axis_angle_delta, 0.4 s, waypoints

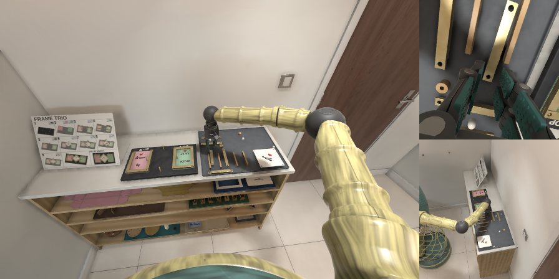R 839 -128 56, -1 0 -100, 7 100 0, 25. Base. Head -9 40. Camera 134 -13 722, 75 -11 -65, -15 -99 0

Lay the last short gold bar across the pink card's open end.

position: 0.1 0.1 -3.0; rotation: 0.08 0.01 -1.00 0.5
base: 0.0 0.0 0.0
head: 0.1 0.0
